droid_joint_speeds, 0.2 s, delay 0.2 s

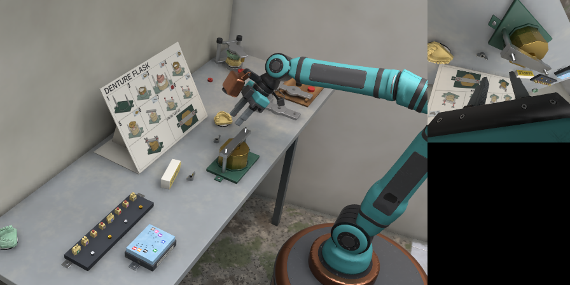R joints -17 -21 121 30 57 -56, 481 229 133, 27 52 -81, -89 46 1, 46. Camera -508 1388 1142, 55 -59 -59, -69 -72 8

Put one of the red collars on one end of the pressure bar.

[-0.12, 0.04, -0.01, -0.88, -0.23, 1.55, 0.58]
